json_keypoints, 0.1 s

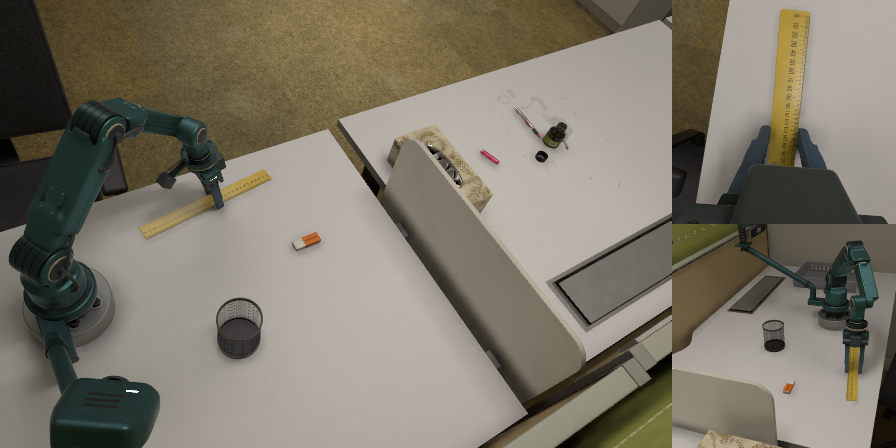R 336 132 14, 17 2 -99, 13 -99 0, 33. Camera 81 -529 996, 39 41 -82, 85 -49 16
{"arm": {"points": [315.4, 129.7, 132.4, 332.3, 158.6, 14.1, 339.3, 106.2, 14.1]}}

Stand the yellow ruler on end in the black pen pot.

{"arm": {"points": [314.8, 123.8, 152.6, 330.6, 146.2, 33.8, 337.5, 103.8, 34.5]}}
